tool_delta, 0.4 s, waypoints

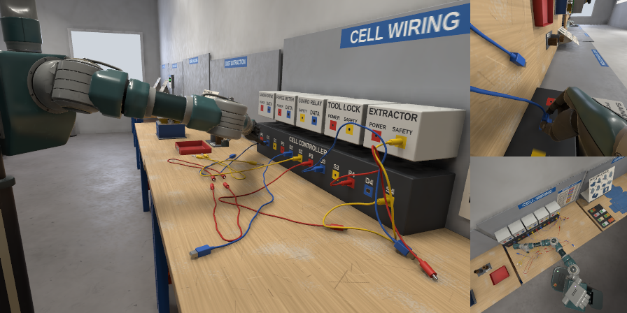R 114 270 1263, 75 59 30, -32 -8 94, 3, tips 16 34 124, 16 59 126, 7 45 62, -10 43 56, -22 42 51. Base. Camera 339, 0 25 97, 100 -1 0

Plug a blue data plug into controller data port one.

R495497508500500500497t503532486i506468484m500499501r500499500l501499500 B500500500
